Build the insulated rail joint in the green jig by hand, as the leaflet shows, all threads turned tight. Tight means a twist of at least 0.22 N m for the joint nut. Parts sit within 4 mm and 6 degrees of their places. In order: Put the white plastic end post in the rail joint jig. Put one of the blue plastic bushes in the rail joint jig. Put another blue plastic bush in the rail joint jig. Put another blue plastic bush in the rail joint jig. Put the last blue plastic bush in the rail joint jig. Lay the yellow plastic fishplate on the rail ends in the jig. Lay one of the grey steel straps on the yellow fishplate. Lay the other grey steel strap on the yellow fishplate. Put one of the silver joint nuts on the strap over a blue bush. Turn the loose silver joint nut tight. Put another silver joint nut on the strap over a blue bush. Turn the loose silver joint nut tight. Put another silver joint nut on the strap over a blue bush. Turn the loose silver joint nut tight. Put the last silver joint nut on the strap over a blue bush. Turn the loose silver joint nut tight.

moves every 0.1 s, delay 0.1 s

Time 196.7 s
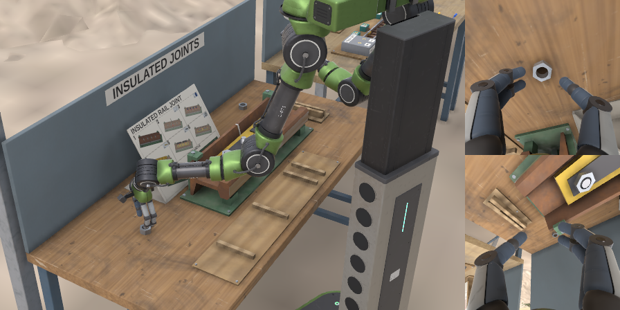C533 R563795857481595525413495452050t500466646i512533647m488532646e611767771 L427846689500600500448500585054t500536646i512465647m488465646e521771671

L502499500
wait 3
L502498501
L503498501
hold
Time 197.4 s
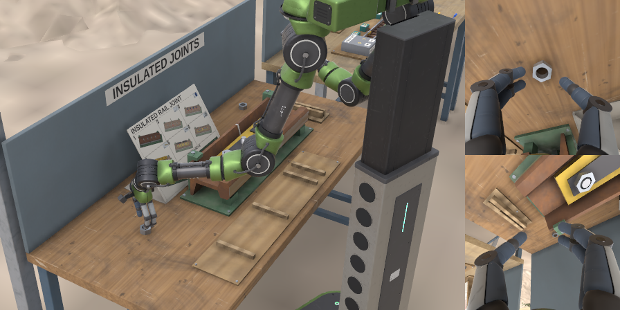C533 R563795857481595525413495452050t500466646i512533647m488532646e611767771 L427846689500600500448500585054t500536646i512465647m488465646e521771671

hold
hold
L500508499t500496500i500504500m500504500
L500518498t500497500i500502500m500502500
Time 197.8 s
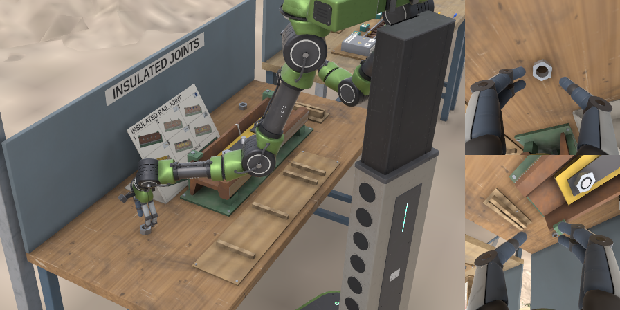C533 R563795857481595525413495452050t500466646i512533647m488532646e611767771 L428846690500600500448500585054t500536646i512465647m488465646e522772671

L500524498501500500500t500493498i500505499m500505499
L501522499t500498500i500502500m500501500
L501514500t500494499i500505499m500505499
L501506500t500498500i500501500m500501500
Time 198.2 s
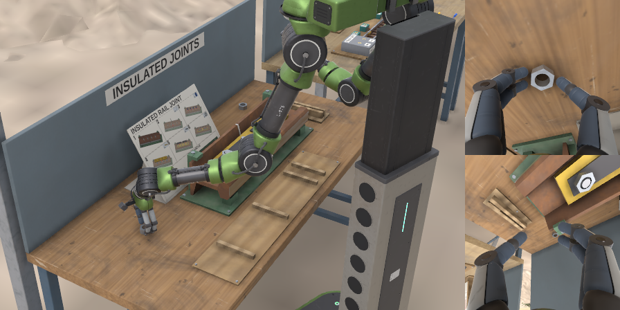C533 R563795857481595525413495452050t500466646i512533647m488532646e611767771 L428854689500600501448500585045t500531645i512469646m488469646e519771671

Lt500501501i500500501m500500501
Lt500498501i500503501m500503501
Lt500496501
Lt500495500i500505500m500505500
Lt500495500i500505500m500505500
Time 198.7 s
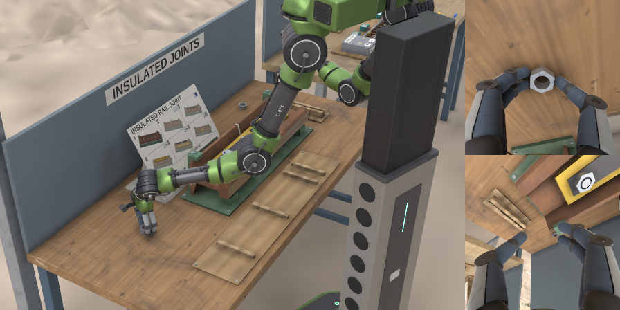C533 R563795857481595525413495452050t500466646i512533647m488532646e611767771 L428855689500600501448500585038t500528646i512473647m488472647e518770671

Lt500494500i500505500m500505500
Lt500498499i500502499m500502499
Lt500493497i500505498m500505498
Lt500488495i500509497m500509497
Lt500487495i500510497m500510497
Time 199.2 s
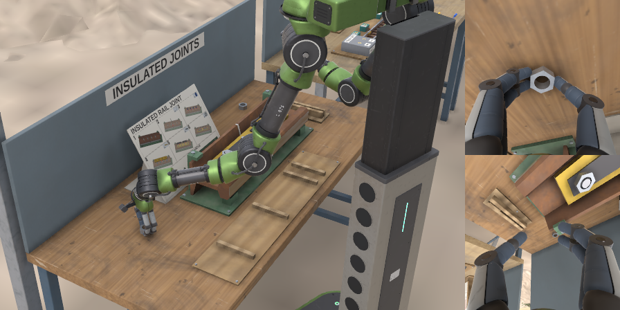C533 R563795857481595525413495452050t500466646i512533647m488532646e611767771 L428855689500600501448500585032t500525645i512475647m488475646e518770671

Lt500488496i500511497
hold
Lt500489497
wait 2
L501487500
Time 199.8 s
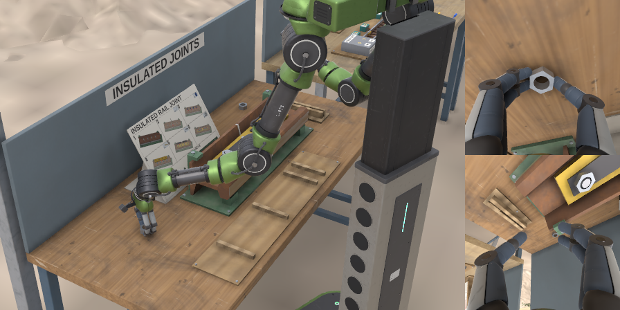C533 R563795857481595525413495452050t500466646i512533647m488532646e611767771 L428855689500600501448500585031t500523645i512475646m488475646e518770671

L502474500
L504459503
L507449507499501500500
L512443514498501500500
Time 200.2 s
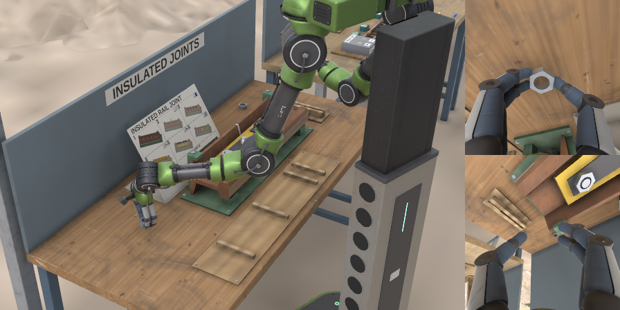C533 R563795857481595525413495452050t500466646i512533647m488532646e611767771 L428845690500600501448499585031t500523645i512476646m488475646e521771671

L516441521498502499500
L521446529498503499500
L524451536498504499500
L528458542498504499500
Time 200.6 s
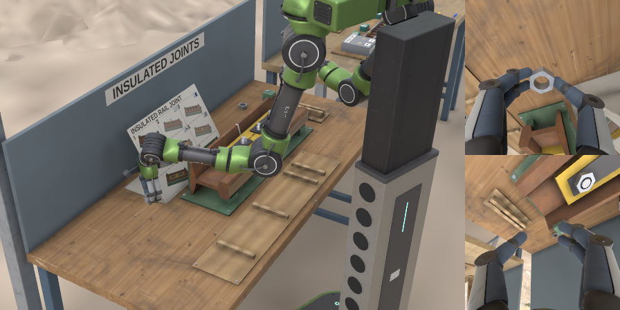C533 R563795857481595525413495452050t500466646i512533647m488532646e611767771 L434825698500600498451502587031t500523645i512476646m488475646e527773672

L529463547498505499500
L531470550499506500500
L532475552499507500500
L534480553500507500500
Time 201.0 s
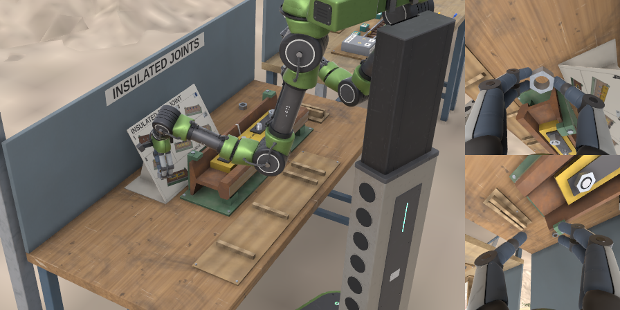C533 R563795857481595525413495452050t500466646i512533647m488532646e611767771 L444813715500600495456504590031t500523645i512476646m488475646e532774675

L535483553501507500500
L536487553501508500500
L538490553501509499500
L539493552501509499500
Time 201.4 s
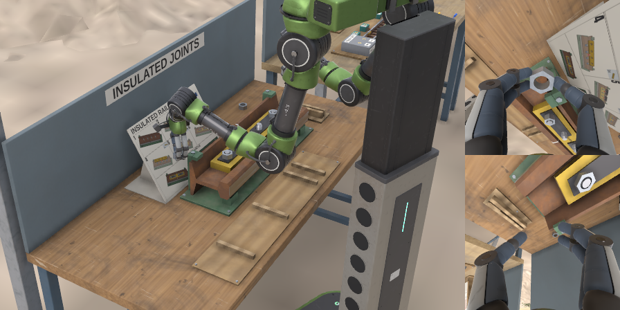C533 R563795857481595525413495452050t500466646i512533647m488532646e611767771 L456807735499600495465504594031t500523645i512476646m488475646e535774678

L541495551502510499500
L542497549502510500500
L544498548502510500500
L546500546502510500500
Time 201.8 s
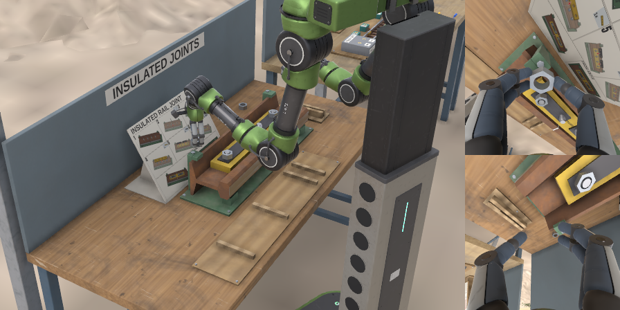C533 R563795857481595524413495452050t500466646i512533647m488532646e611767771 L471806753499600496477503597031t500523645i512476646m488475646e536774682

L548502545502510499500
L550503543502511499500
L550504540502511499500
L548504535502510499500
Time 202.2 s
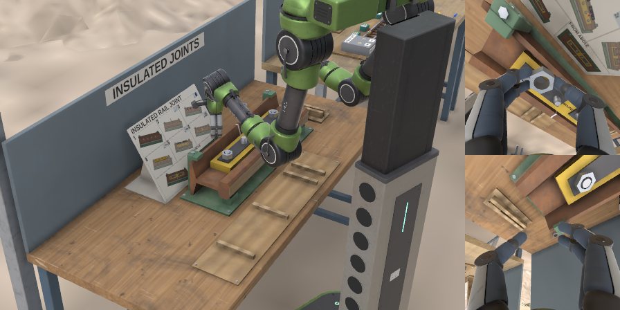C533 R564795857481595524413495452050t500466646i512533647m488532646e611767771 L488807770499600498490502599031t500523645i512476646m488475646e539774685

L544505530502509499500
L536504523501507499500
L527503516501505500500
L515501508501503500500
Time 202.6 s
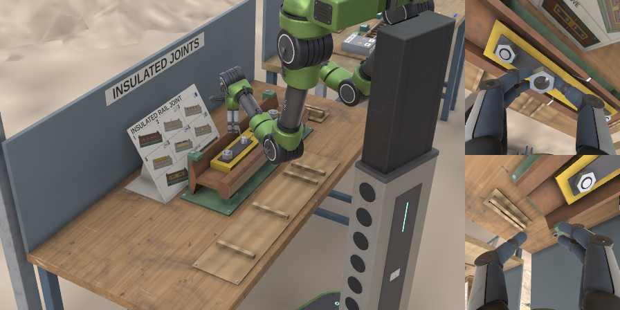C533 R564795857481595524413495452050t500466646i512533647m488532646e611767771 L503809780500600499500501600031t500523645i512476646m488475646e541774688

hold
hold
L500499499
hold
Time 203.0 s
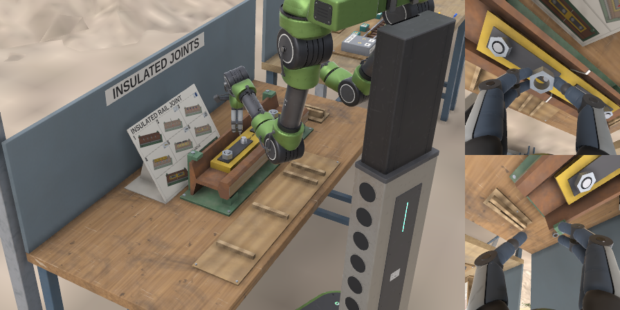C533 R564795857481595524413495452050t500466646i512533647m488532646e611767771 L506809782500600500502500600031t500523645i512476646m488475646e542774688

hold
hold
L500499499
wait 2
B500498502
B501492508
B502483517
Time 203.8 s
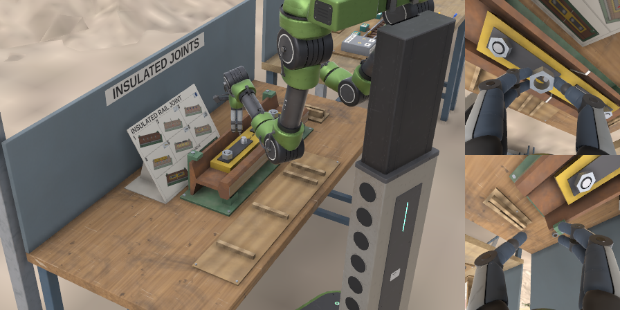C533 R563795857481595524413495451050t500466646i512533647m488532646e611767771 L505809782500600500502500600031t500523645i512476646m488475646e542774688

B503473526
B504465535
L503499502 B506457542
B507451549
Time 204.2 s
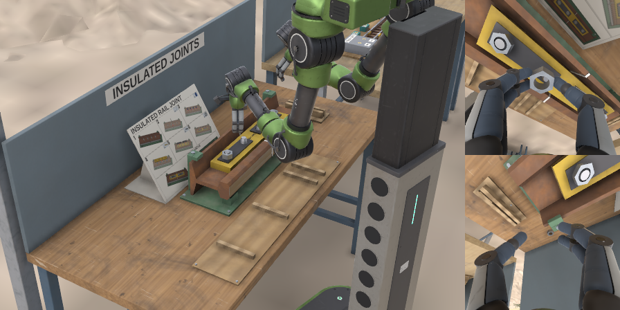C533 R557795862479595523417495444050t500466646i512533647m488532646e612767779 L506809781500600500493500600031t500523645i512476646m488475646e549774691

B508446554
B509442559
B510438563
B511436565
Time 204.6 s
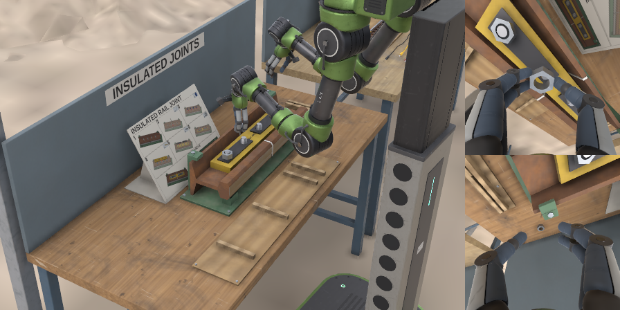C533 R545795870475595519428495431050t500466646i512533647m488532646e613767796 L508809782500600500476500597031t500523645i512476646m488475646e565774700

B511435566
B510435565
B510437564
L501499499 B510440561
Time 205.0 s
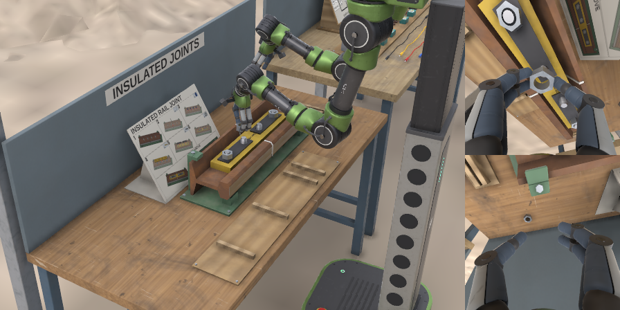C533 R529795877472595513443495418050t500466646i512533647m488532646e610767817 L510809783500600500457500591031t500523645i512476646m488475646e582774713

B509444557
B507449551
B506456545
B505463538
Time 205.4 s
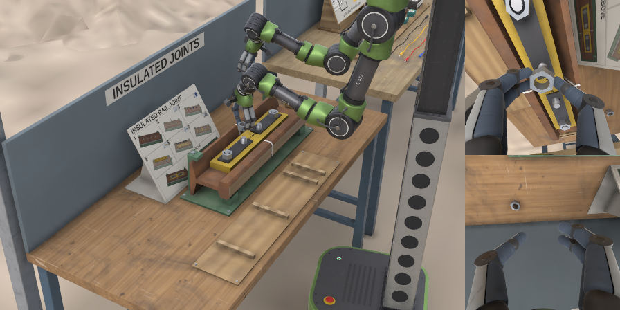C533 R514796879470595508458495410050t500466646i512533647m488532646e604767835 L511809784500600500443500582031t500523645i512476646m488475646e594774728

B504471530
B502479521
B501488512
hold
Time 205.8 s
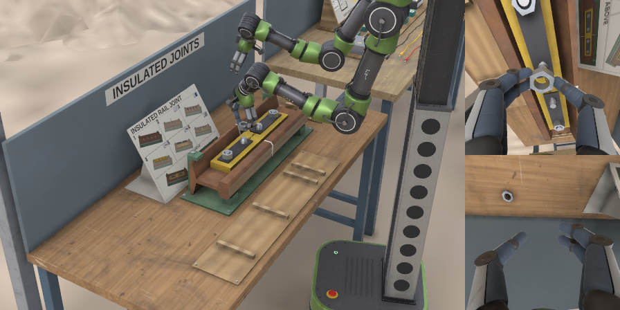C533 R507796880470595506465495406050t500466646i512533647m488532646e599767844 L512809784500600500436500577031t500523645i512476646m488475646e600774736

hold
hold
hold
hold
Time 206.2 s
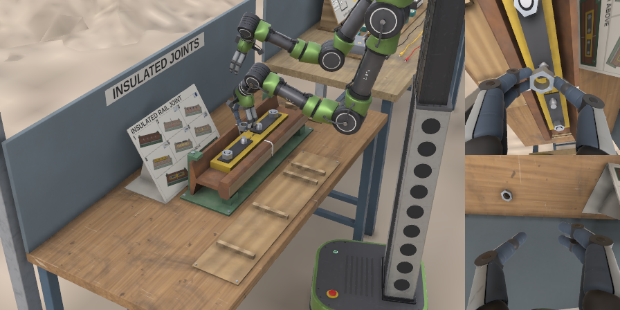C533 R507795879470595506466495406050t500466646i512533647m488532646e599767844 L512809783500600500436500577031t500523645i512476646m488475646e600774737

hold
L501496504499500499500
L501496506499501499500
L500504505499501499500
